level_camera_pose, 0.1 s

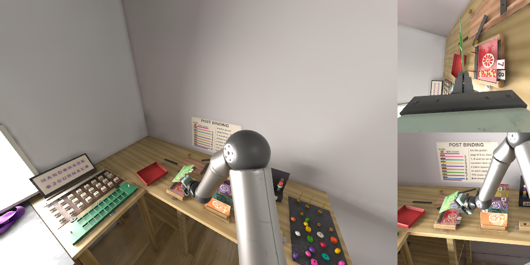R -93 597 556, -51 43 74, 52 84 -13, 2. Base. Camera 736, 0 46 89, 100 0 0
R477649389449543574552584487002 B500500500

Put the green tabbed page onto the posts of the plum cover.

R476652389442536573540591486001
